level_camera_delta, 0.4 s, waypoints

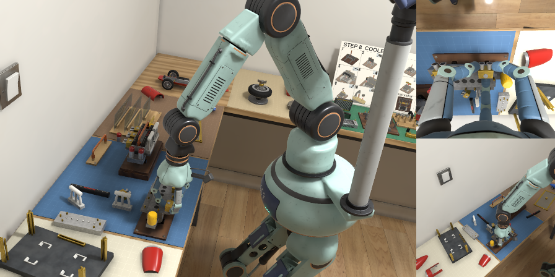R 1 771 887, -1 100 0, -64 -1 -77, 24, tips 0 -20 146, 18 11 146, -16 10 146. Base. Camera 851, 7 52 85, 99 -14 0

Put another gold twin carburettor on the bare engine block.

R500500500500500500503t500499500i501500500m499501500 B500500500
